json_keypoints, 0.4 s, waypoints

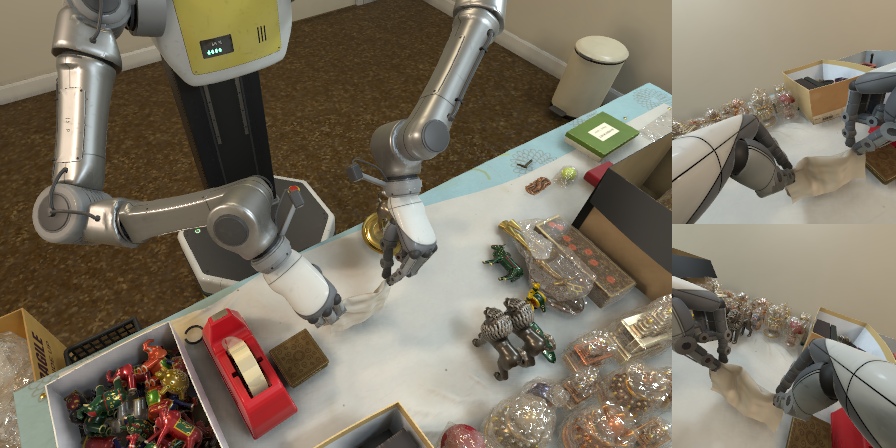R 700 -107 108, 2 34 -94, 100 8 5, 0, tips 18 44 134, 19 58 135, 7 49 68, -11 46 60. L 700 14 110, 5 -34 -94, -100 -3 -5, 0, tips 17 -43 134, 19 -57 135, 7 -49 68, -11 -47 60. Camera 1015 -302 768, -55 34 -76, 53 85 0
{"right": {"points": [698.4, -147.3, 220.7, 690.5, -107.5, 107.3, 710.4, -105.8, 108.2], "thumb": [17.5, 44.0, 133.6], "index": [18.9, 57.9, 135.1], "middle": [7.1, 48.7, 67.8], "ring": [-10.9, 46.5, 60.0]}, "left": {"points": [693.5, 55.3, 222.3, 690.1, 13.6, 109.4, 710.0, 14.2, 110.3], "thumb": [17.3, -43.0, 133.8], "index": [19.1, -57.2, 135.5], "middle": [7.2, -48.9, 67.7], "ring": [-10.9, -47.3, 60.3]}}

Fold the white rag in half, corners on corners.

{"right": {"points": [698.4, -147.4, 220.6, 690.4, -107.6, 107.3, 710.3, -105.9, 108.2], "thumb": [19.5, 59.0, 127.7], "index": [20.8, 42.4, 128.6], "middle": [7.1, 48.7, 67.9]}, "left": {"points": [693.6, 55.3, 222.2, 690.1, 13.6, 109.3, 710.1, 14.2, 110.3], "thumb": [18.5, -59.7, 127.6], "index": [21.0, -41.1, 128.0], "middle": [7.2, -48.9, 67.8], "ring": [-10.9, -47.2, 60.4]}}
